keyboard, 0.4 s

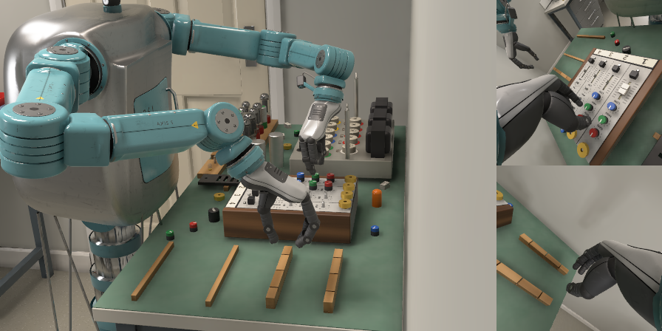R 36 509 989, -1 100 0, 97 1 -23, 30, tips 15 24 124, 24 69 126, 6 69 125. L 119 520 1346, 9 99 15, 49 -17 86, 14, tips 15 -27 124, 14 -69 126, 7 -44 74. Base. Camera 643, -2 36 93, 100 6 0

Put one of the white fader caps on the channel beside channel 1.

L> d6 r5 w5 x5 thumb 0 -1 -1 index 0 2 0
